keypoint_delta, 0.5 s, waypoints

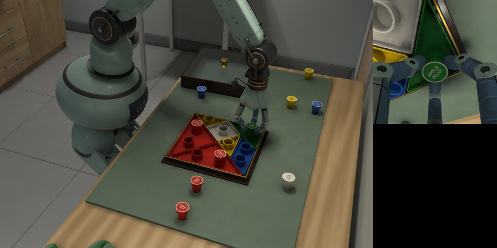R 208 801 1078, -1 100 0, 99 1 16, 27, tips 0 -22 146, 19 11 146, -18 11 146. Base. Camera 857, 0 59 81, 100 0 0

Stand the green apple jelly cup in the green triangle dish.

R500490500482499497518500503t500490500i508505500m491505500
